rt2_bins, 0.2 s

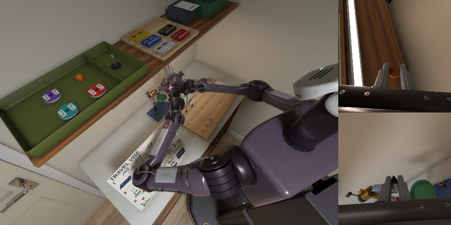R 734 163 217, 64 68 -35, 29 -64 -71, 12. L 642 143 455, 92 -22 32, 39 53 -76, 22. Base. Camera 15 390 988, 55 -20 -81, -41 -91 -5

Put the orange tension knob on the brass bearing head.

0 128 128 128 128 128 128 254 131 141 126 105 145 135 255 128 128 128
